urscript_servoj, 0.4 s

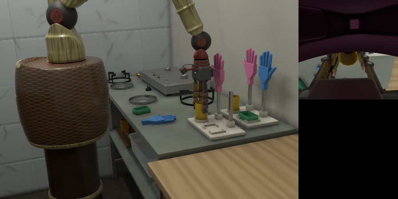R joints 14 41 23 92 0 24 -22, 593 -141 903, 0 0 -100, 14 -99 0, 50. Torso joints 379. Base. Camera 216 -1432 1322, 11 96 -27, 99 -13 -5
servoj([0.2475, 0.7076, 0.4013, 1.6046, 0.0005, 0.4217, -0.3874])
rq_move(157)
set_torso([0.379])
set_base([0.000, 0.000, 0.0000])

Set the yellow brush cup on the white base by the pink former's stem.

servoj([0.2479, 0.7180, 0.4054, 1.5991, 0.0018, 0.4095, -0.3889])
rq_move(165)
